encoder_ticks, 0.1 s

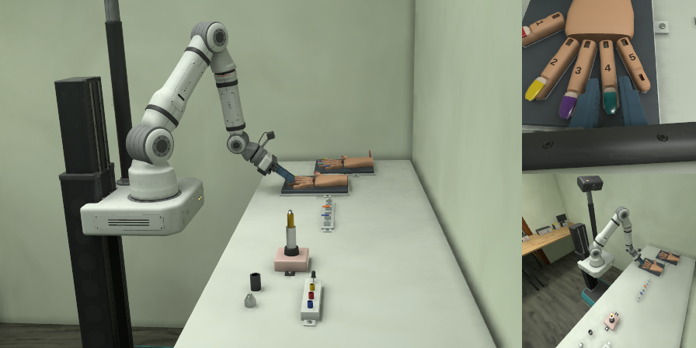R joints -54 36 134 54 -47 -11, 449 319 52, 79 9 -60, 12 -99 1, 19. Torso joints 494. Base. Camera 661 -1678 581, -15 96 -25, 99 14 -4
1428,2458,3574,2664,1518,1927,19,494,0,0,2048

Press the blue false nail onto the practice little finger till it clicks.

1429,2443,3578,2672,1525,1915,19,494,0,0,2048
